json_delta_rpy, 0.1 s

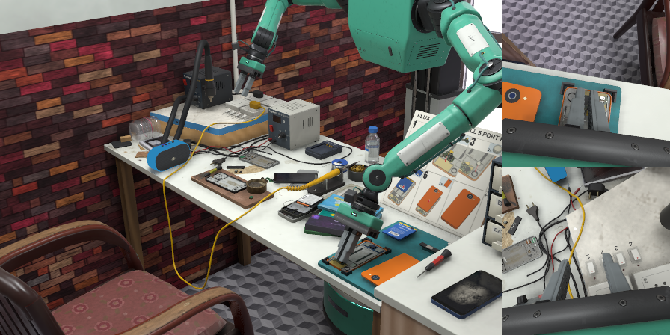R 466 -373 188, 50 4 -87, 8 -100 -1, 45. L 649 563 40, 55 12 -83, 21 -98 0, 7. Base. Camera 1414 1669 872, -39 -83 -40, -89 45 -4

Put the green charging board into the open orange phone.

{"left": {"position": {"x": 1.3, "y": 0.6, "z": -2.4}, "rotation": {"roll": 0.0, "pitch": -0.2, "yaw": 0.2}}}
